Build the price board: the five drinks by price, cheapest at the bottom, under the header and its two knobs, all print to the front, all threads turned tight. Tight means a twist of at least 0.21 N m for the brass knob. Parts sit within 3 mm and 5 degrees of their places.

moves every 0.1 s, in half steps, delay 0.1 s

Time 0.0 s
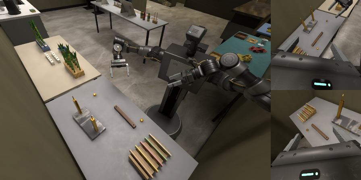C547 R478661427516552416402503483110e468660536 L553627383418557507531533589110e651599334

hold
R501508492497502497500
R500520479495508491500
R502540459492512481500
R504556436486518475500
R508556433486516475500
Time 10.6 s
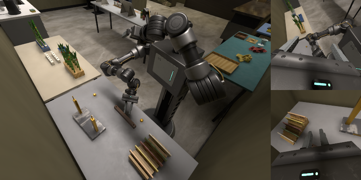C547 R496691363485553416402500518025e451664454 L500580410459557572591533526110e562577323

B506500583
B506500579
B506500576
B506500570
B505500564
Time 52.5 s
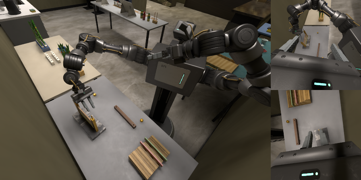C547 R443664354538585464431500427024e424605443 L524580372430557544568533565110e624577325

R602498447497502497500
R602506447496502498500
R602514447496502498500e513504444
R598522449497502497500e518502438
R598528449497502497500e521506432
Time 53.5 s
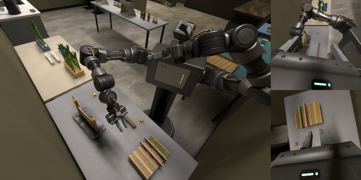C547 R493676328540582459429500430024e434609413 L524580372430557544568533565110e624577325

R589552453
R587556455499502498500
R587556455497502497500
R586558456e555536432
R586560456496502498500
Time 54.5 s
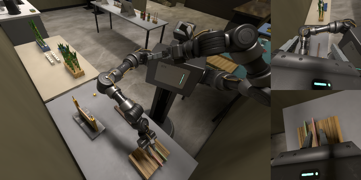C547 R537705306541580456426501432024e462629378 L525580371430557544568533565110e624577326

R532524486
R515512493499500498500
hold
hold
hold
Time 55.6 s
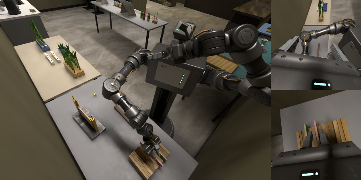C547 R543714303542579455426500432024e469638373 L525580372430557544568533565110e624577326

R500540500
R500526500
hold
R498502501
hold
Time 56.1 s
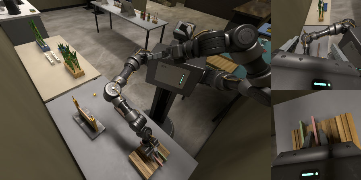C547 R543722303542579455426500432024e470644373 L525580372430557544568533565110e624577326

R500500500500500500476
hold
R501500502
hold
hold
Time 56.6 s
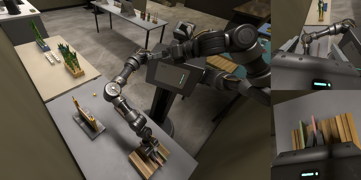C547 R543722303542579455426500432008e470644373 L525580372430557544568533565110e624577326

R500500500
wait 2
R498480501
R494458502
R473434512
R451420526e451436526
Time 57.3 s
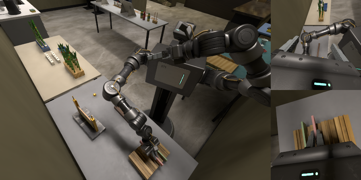C547 R542717304542579455426500432007e469641374 L525580371430557544568533565110e624577326

R433416536500498500500
R424420541
R420424542503498500500
R421422540
R424422541501498502500
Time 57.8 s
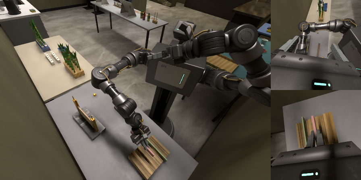C547 R524697313542579455427500432007e453626384 L524580372430557544568533565110e624577325

R421424540
R420424542501498502500
R418428543e456452572
R417430544503496500500e457452579
R414436544e461462578
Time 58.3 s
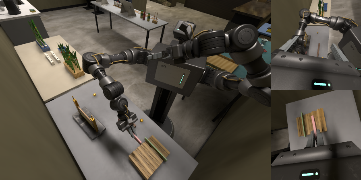C547 R504678323541580456428500431007e440614401 L524580372430557544568533565110e624577325

R413438545e464468581
R409444548500498500500
R405450549501498502500
R404458550501498502500
R402466551501498502500
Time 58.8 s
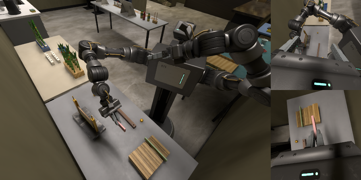C547 R481664335542580458429500429007e430606422 L524580372430557544568533565110e624577325

R399474551501498502500
R398482553501496502500
R398488553e488496557
R396496554501498502500e491496552
R398500553501498502500e495496544
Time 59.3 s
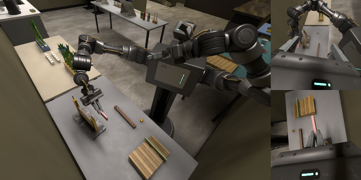C547 R455658348543580459431500428007e425606439 L524580372430557544568533565110e624577325

R398502553501498502500
R402504551501498502500
R413522545
R430540535501498502500
R460554521
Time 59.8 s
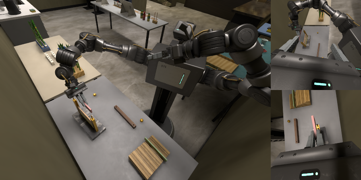C547 R430661360543581460432500427007e424606448 L524580372430557544568533565110e624577325

R485554507501500502500
R500552500
R502548499
R502542499
R500534500
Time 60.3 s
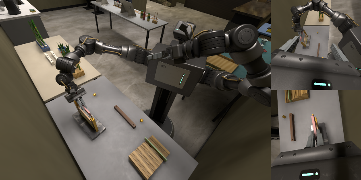C547 R427674362543581461432500426007e422612449 L525580372430557544568533565110e624577325

R500520500
hold
hold
hold
hold
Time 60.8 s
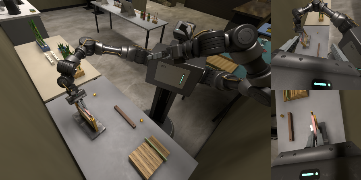C547 R427678362543581461432500426007e422614449 L524580372430557544568533565110e624577325

R500500500
R500504500
R501510502
R501512502
R500512500
R502508499
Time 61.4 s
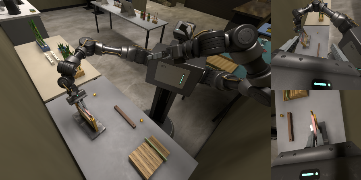C547 R427680362543581461432500426007e421615449 L524580372430557544568533565110e624577325

R505506496
R505502496499500498500
R503502497497500497500
R500504500496500495500
R498506501496500495500
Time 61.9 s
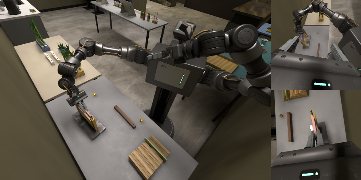C547 R427681362543581460432500426007e421616449 L524580372430557544568533565110e624577325

R500506503497500497500
hold
hold
hold
R500514500
R500532500
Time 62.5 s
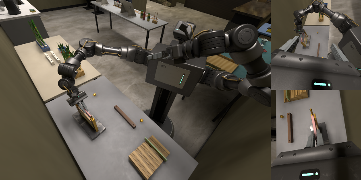C547 R427682362545579458432500426007e421618450 L524580372430557544568533565110e624577325

R500550500
R500558500
R500552500
R500538500
R500524500
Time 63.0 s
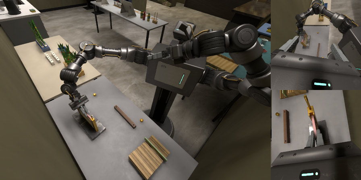C547 R427694362546579459432500426007e420623449 L524580372430557544568533565110e624577325

R501516502
hold
R500502500
hold
hold
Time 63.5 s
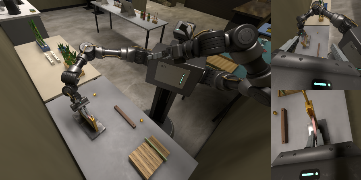C547 R427697362545579458432500426007e420624449 L525580372430557544568533565110e624577325

hold
R500502500500500500517
hold
hold
hold
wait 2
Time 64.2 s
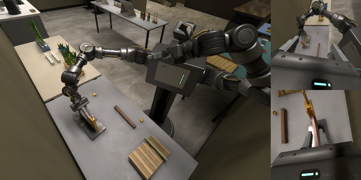C547 R427698362545579458432500426024e420624449 L524580372430557544568533565110e624577325

R501488502
R500468500
R500438500e502468509
R500408500e505454509
R503388500e508446506
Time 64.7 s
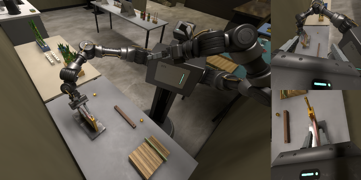C547 R427689362545579458432500426024e420622449 L524580372430557544568533565110e624577325

R506382498
R528398490
R563426473499500498500
R594460460499502498500
R607480454497502497500
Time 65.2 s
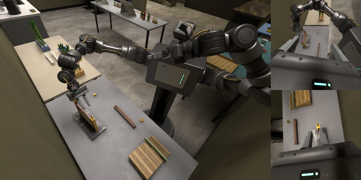C547 R435665358545578458432500427024e422610450 L524580372430557544568533565110e624577325

R610488454497502497500
R610494454497502497500e504496468
R610502454497502497500e506496458
R612510452497502497500e507500449
R610520454497502497500e511504438
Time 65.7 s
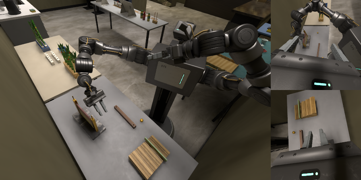C547 R463664347546577456431500428024e423610443 L524580372430557544568533565110e624577325

R607526454497502497500e513506434
R607534456497502497500e516512429
R604540456497502497500e519516424
R603546457497502497500e524520420
R600550457496502498500e528522419
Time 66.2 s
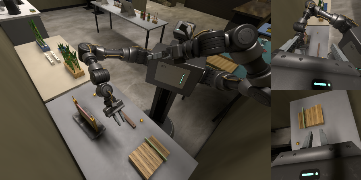C547 R490672336547575454429500429024e427612425 L524579372430557544568533565110e624577325

R600554457496502498500
R599556458497502497500
R597558460497502497500
R595562461
R593562461496502498500e555540422
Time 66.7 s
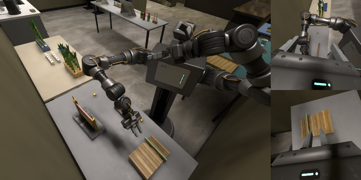C547 R516686326547573451428500430024e437619403 L524580372430557544568533565110e624577325

R593564461e562548421
R591566462497504497500e566552426
R588566462
R585570464499502498500
R578558465497502500500
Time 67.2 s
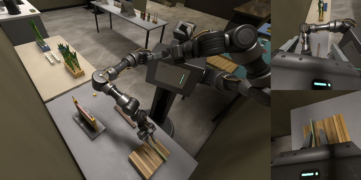C547 R539702316548572449427501432024e453632384 L525580372430557544568533565110e624577325

R565550474497502500500
R544536481
R525522489
R510510497
hold
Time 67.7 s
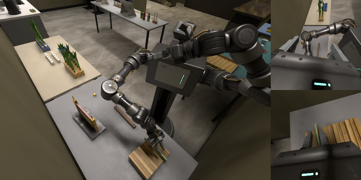C547 R552712311548571448426500433024e466642376 L525580372430557544568533565110e624577325

hold
hold
R498516501
R498534501
R498550501
R500550500
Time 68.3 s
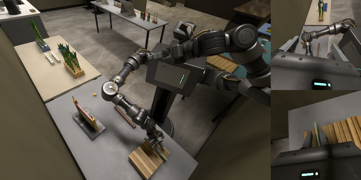C547 R552716311548571448426500433024e467645376 L525580372430557544568533565110e624577325

R500544500
R500534500
R500520500
hold
R500500500
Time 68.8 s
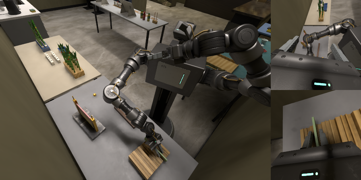C547 R552725311548571448426500433024e468652376 L525580372430557544568533565110e624577325

R500500500500500500476
hold
hold
hold
hold
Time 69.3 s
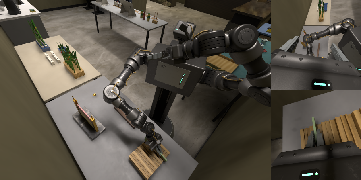C547 R552725311548571448426500433008e468652376 L524580372430557544568533565110e624577325

hold
R498478501
R493454504
R471430512
R447420524500498500500e444430527
R429416531
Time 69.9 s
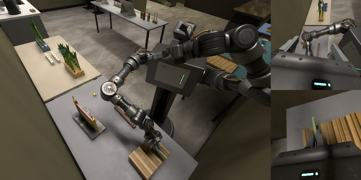C547 R548715312547571448426500433008e465646377 L525580371430556544568533565110e624577325

R419418534
R416420534503498500500
R416420534
R418420536501498502500
R418420536501498502500
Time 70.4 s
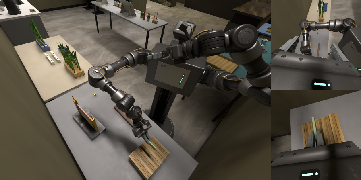C547 R528695321548571449427500432008e447629390 L524580372430557544568533565110e624577325

R416422537e448440578
R413422537e450444584
R412430538503496500500e455454586
R409432538
R405438539
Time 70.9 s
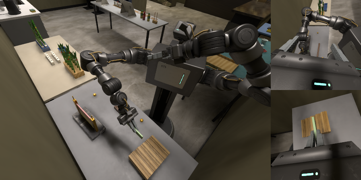C547 R506676330548572450428500430008e434616410 L524579372430557544568533565110e624577326

R403442540500498500500
R399448541
R397456543501498502500
R396464544e484484577
R394470542501498502500
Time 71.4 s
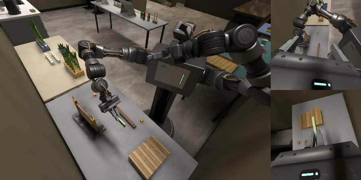C547 R480662340549572451429500429008e425611432 L524580372430557544568533565110e624577325

R391478545501496502500
R390488546
R388496548501498502500
R390500546501498502500
R391502545
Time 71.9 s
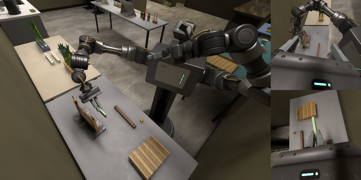C547 R452658352549573453431500428008e422611448 L524580372430557544568533565110e624577325

R391506545503498503500
R400520540
R416536534e501496502
R450552521501498502500e499508498
R481556508
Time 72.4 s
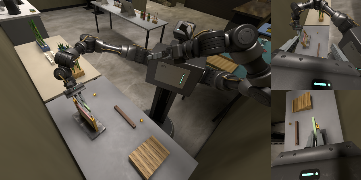C547 R428663362550574454432500427008e422611453 L524580372430557544568533565110e624577325

R499556498
R502550499
R502542499
R500536500
R500522500
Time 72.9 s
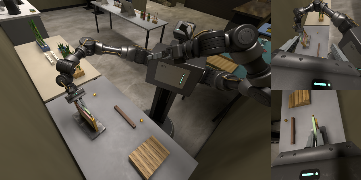C547 R427676362550574454433500426008e421616453 L524580372430557544568533565110e624577325

hold
hold
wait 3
R500504500
R500508500
R501512502
